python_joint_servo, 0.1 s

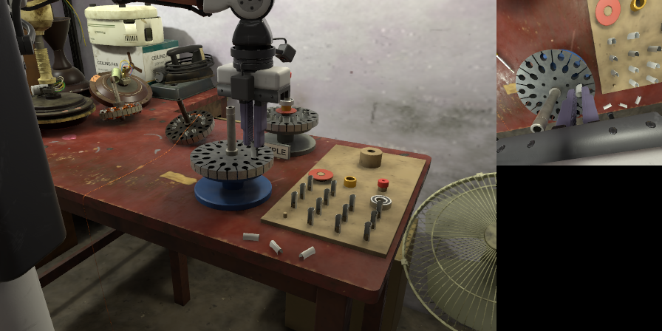R joints -42 101 92 121 81 82 -66, 632 -134 115, 0 0 -100, -22 -98 0, 10. Torso joints 592. Base. Camera 9 -319 354, 87 28 -41, 30 -95 -1
arm.servo_j([-0.734, 1.771, 1.612, 2.118, 1.422, 1.429, -1.148])
arm.gripper.move(0.010)
torso.move(0.592)
base.move(0.000, 0.000, 0.000)

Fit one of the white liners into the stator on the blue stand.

arm.servo_j([-0.732, 1.766, 1.615, 2.110, 1.414, 1.431, -1.140])
arm.gripper.move(0.009)
